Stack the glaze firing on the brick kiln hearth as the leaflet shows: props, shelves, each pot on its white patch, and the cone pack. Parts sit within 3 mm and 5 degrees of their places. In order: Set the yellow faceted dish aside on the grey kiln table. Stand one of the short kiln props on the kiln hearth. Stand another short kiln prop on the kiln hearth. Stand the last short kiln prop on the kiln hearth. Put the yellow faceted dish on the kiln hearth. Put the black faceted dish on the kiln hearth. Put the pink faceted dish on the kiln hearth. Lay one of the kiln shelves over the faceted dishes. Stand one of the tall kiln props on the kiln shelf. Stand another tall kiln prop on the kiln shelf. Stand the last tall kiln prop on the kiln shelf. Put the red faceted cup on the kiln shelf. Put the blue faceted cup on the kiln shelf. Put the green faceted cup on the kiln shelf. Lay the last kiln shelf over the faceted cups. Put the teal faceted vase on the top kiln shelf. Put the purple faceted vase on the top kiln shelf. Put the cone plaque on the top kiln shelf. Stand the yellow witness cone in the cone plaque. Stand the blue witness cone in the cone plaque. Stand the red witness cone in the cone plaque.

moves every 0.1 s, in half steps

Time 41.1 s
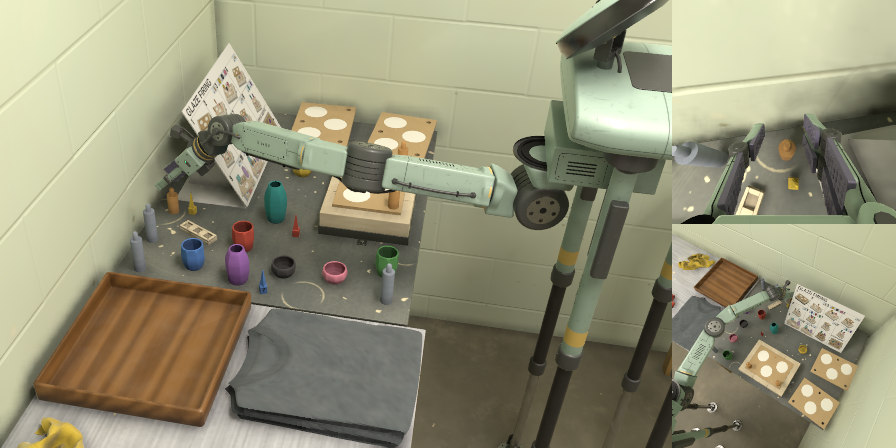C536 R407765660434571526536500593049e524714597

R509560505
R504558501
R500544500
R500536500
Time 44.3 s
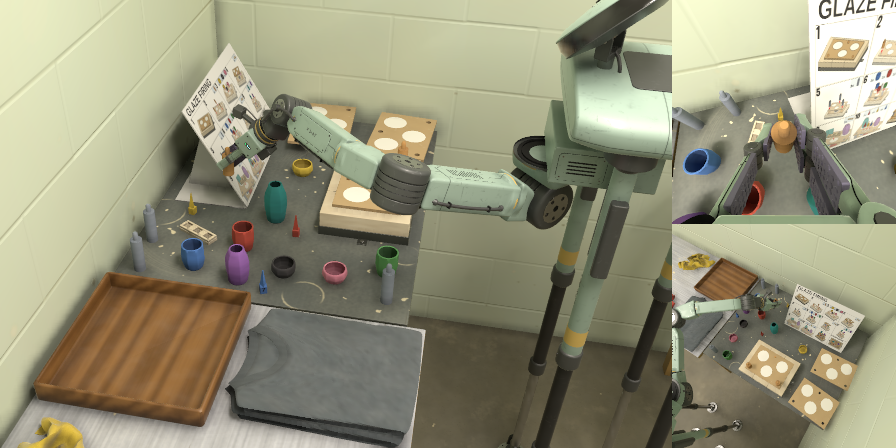C536 R449741647438570535549500587025e536696553

R616458498500514500500e533508433
R618468516500514500500e525506454
R617480530501516498500
R618490545499516497500
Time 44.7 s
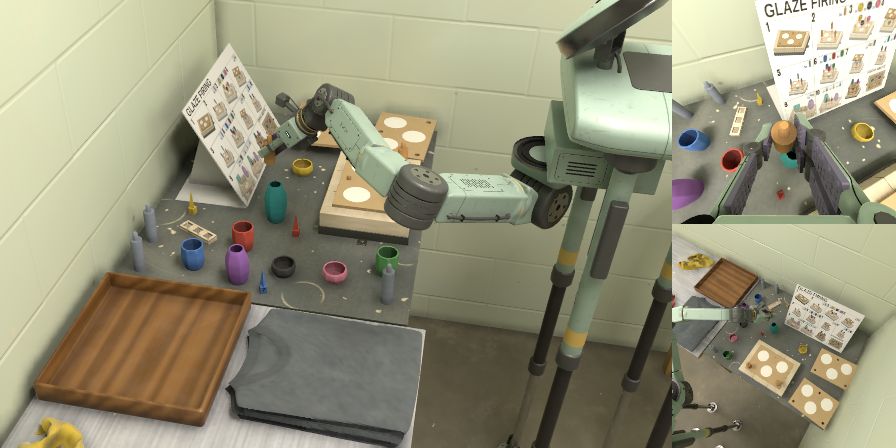C536 R473735651442570541558500582025e542696543

R617500554499516497500e493514502
R613510559501514498500e483524511
R612518560501512498500e482510521
R609524557500508500500
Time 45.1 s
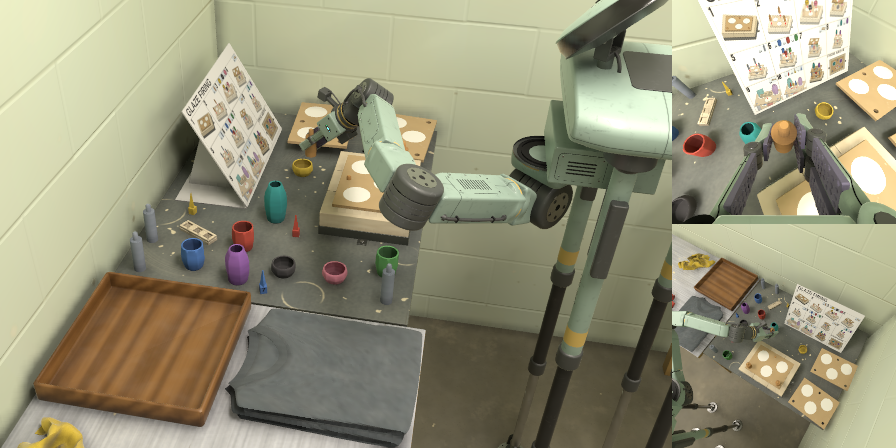C536 R497737663446571546565500576025e541697544

R606534554
R596542546
R578542537
R554544526
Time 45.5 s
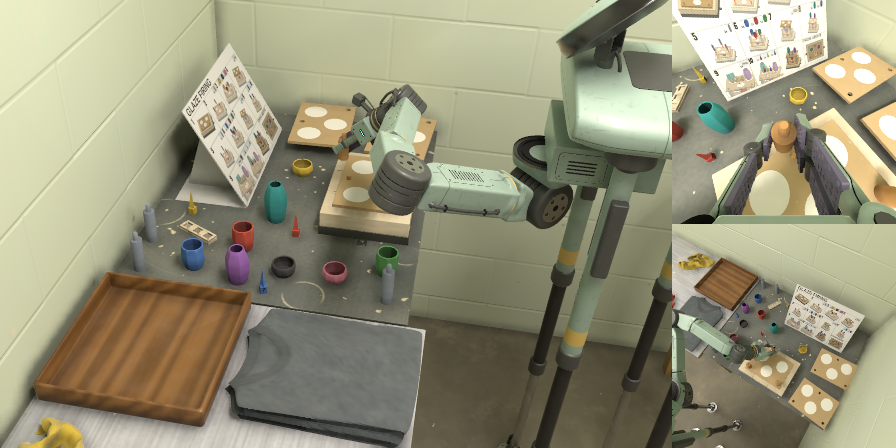C536 R516746673446571546565500576025e536696554

R534544517
R516534508
R506522502
R500512500
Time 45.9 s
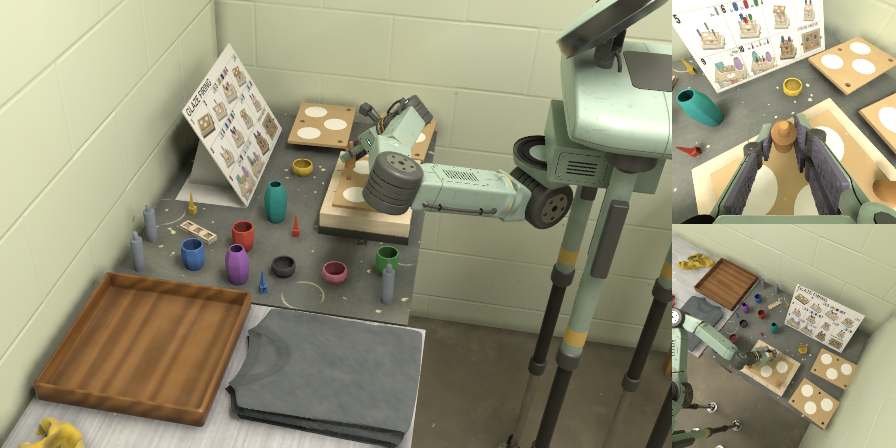C536 R519753674447571546565500576025e533698558

R498506499
hold
R500500500
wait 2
R500508500
